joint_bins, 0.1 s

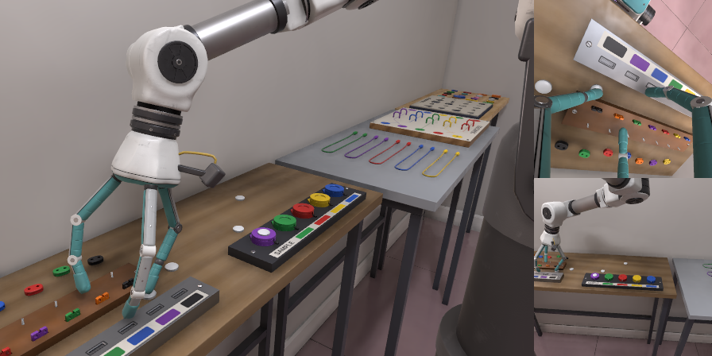R joints 64 30 -100 91 -106 53 152, 425 35 30, -1 31 -95, -1 95 31, 78, tips 0 -43 199, 40 23 199, -40 23 200. Torso joints 508. Base. Camera 21 338 374, 51 -78 -35, -82 -56 6

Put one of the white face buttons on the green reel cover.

128 132 128 131 128 128 127 118 128 128 128 128 128 128 128 128 128 128 128 128 128
